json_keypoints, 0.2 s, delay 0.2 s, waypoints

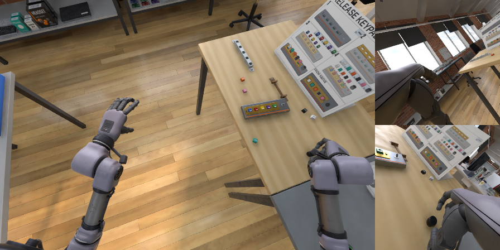R 446 -470 21, 0 0 -100, 84 -54 0, 25, tips 15 19 108, 23 74 110, 5 43 74, -11 40 66, -27 38 59. L 427 271 108, 63 -10 -77, -77 5 -63, 96, tips 15 12 123, 26 -105 124, 5 -106 125, -16 -106 122, -40 -102 103. Base. Camera 215 11 683, 35 7 -93, 20 -98 0
{"right": {"points": [445.6, -470.6, 140.7, 426.5, -458.0, 20.8, 464.6, -482.7, 20.7], "thumb": [15.3, 18.5, 108.2], "index": [23.4, 74.4, 109.5], "middle": [5.0, 43.5, 74.0], "ring": [-11.3, 39.9, 66.0], "little": [-27.1, 37.7, 59.5]}, "left": {"points": [352.2, 282.5, 200.5, 382.4, 273.3, 71.0, 472.2, 268.1, 144.3], "thumb": [15.0, 12.0, 123.1], "index": [25.9, -105.5, 124.4], "middle": [5.0, -106.2, 125.3], "ring": [-16.1, -106.3, 121.7], "little": [-39.7, -102.0, 103.2]}, "base": [0.0, 0.0, 0.000]}

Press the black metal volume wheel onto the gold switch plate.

{"right": {"points": [447.9, -469.4, 124.5, 432.5, -459.0, 4.6, 462.5, -478.5, 4.4], "thumb": [15.3, 24.3, 108.2], "index": [22.1, 65.7, 109.5], "middle": [5.0, 43.7, 73.7], "ring": [-11.5, 40.0, 65.8], "little": [-27.3, 37.7, 59.6]}, "left": {"points": [352.4, 282.8, 200.6, 382.6, 273.7, 71.1, 472.4, 268.4, 144.4], "thumb": [15.0, 11.9, 123.1], "index": [25.9, -105.4, 124.4]}, "base": [0.1, 0.1, 0.000]}
